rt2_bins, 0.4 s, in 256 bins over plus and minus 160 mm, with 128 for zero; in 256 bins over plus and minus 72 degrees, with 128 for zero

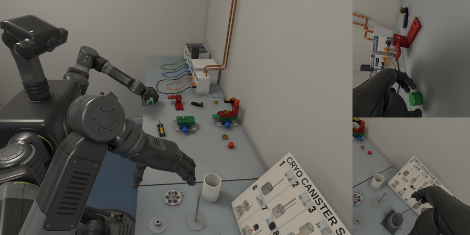R 381 -306 358, 0 0 -100, 98 20 0, 96, tips 15 -12 123, 21 106 124, 4 106 125, -13 107 122, -28 104 102. L 315 608 23, -20 54 -82, -94 -34 0, 42, tips 15 -19 124, 24 -75 126, 6 -76 125, -10 -40 66, -22 -39 60. Base. Camera 382 -626 746, 7 82 -57, 100 -8 2

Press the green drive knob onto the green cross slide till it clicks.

0 128 128 128 128 128 128 0 128 128 128 128 128 128 128 128 128 128 128 128 128 128 128 128 128 127 128 128 128 166 128 123 128 128 133 128 128 132 128 128 128 128 128 128 128 128 128 128
